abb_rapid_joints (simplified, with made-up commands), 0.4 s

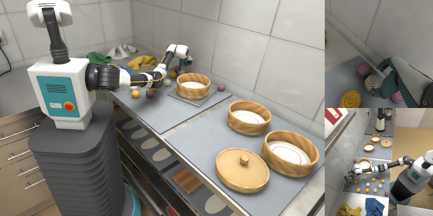R joints 57 30 52 20 -65 12, 666 -528 78, 22 12 -97, 87 -47 14, 59, tips 15 10 125, 24 84 126, 6 84 125, -10 40 66, -21 39 60. Torso joints 378. Base. Camera -826 -479 759, 81 5 -58, 7 -100 1
MoveAbsJ [57.2,30.0,52.1,20.5,-64.7,12.4], v10, fine, tool0;
g_MoveTo 58.9;
Set_thumb [15.1,10.0,124.5];
Set_index [23.7,83.8,125.5];
Set_middle [6.3,83.9,125.3];
Set_ring [-9.7,39.7,66.4];
Set_little [-21.4,39.3,60.1];
Set_torso [378.1];
Set_base [0.0,0.0,0.0];

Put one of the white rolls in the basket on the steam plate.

MoveAbsJ [54.9,29.1,51.2,19.8,-61.0,13.3], v80, fine, tool0;
g_MoveTo 59.3;
Set_thumb [15.3,9.9,124.5];
Set_index [24.4,84.0,125.5];
Set_middle [6.3,84.1,125.3];
Set_ring [-9.7,39.8,66.6];
Set_little [-20.7,39.5,59.8];
Set_base [-0.1,0.0,0.0];
